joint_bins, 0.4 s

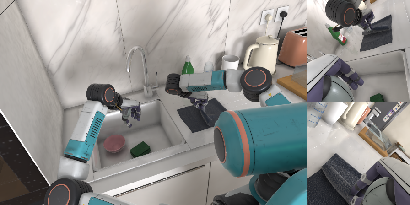R joints 114 5 -119 63 89 -112 137, 616 -113 984, -1 -17 -98, 1 -98 17, 0, tips 15 40 123, 23 52 120, 7 51 123, -8 29 64, -17 31 57. L joints 86 56 -54 97 97 -83 -14, 545 228 1068, 0 0 -100, -58 81 0, 33, tips 15 -24 122, 21 -71 123, 5 -71 122, -13 -72 119, -27 -74 108. Torso joints 331. Camera -125 307 1653, 77 -20 -60, -31 -95 -9

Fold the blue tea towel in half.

103 105 142 102 110 120 132 0 128 128 128 128 128 128 128 128 128 128 128 128 128 128 128 128 128 128 128 128 128 128 89 128 128 128 128 128 128 128 128 128 128 128 128 128 128 128 129
